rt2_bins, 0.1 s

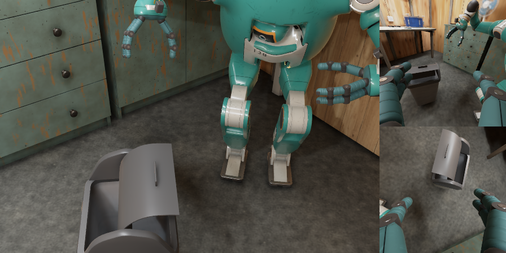R 403 -344 750, 44 4 -90, 51 -83 21, 115, tips 0 -67 146, 12 65 147, -12 65 147. L 520 101 781, -8 -98 -18, -100 8 0, 116, tips 0 67 146, 12 -66 147, -12 -66 147. Camera 1411 -69 1312, -78 -13 -62, -17 99 0

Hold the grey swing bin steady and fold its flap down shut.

0 133 119 120 135 119 124 54 128 130 127 128 125 127 128 125 127 128 119 127 136 131 133 54 128 126 128 128 132 128 128 132 128
